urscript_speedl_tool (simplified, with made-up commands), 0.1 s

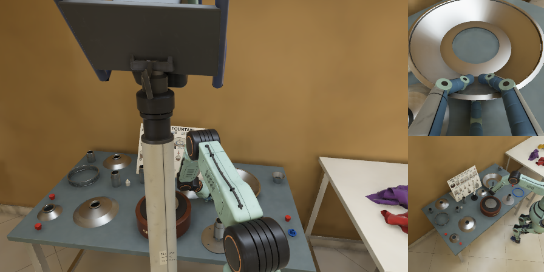R 94 885 1024, 61 67 42, 22 37 -90, 10, tips 0 -13 146, 11 6 146, -12 7 146. Base. Camera 913, 2 47 88, 100 -4 0

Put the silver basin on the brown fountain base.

speedl(in_tool([-0.001, 0.002, 0.030, 0.00, 0.00, 0.00]), a=5)
rq_move(249)
set_thumb([0.000, 0.027, -0.005])
set_index([-0.029, -0.017, -0.008])
set_middle([0.023, -0.006, -0.004])
set_base([0.000, 0.000, 0.00])
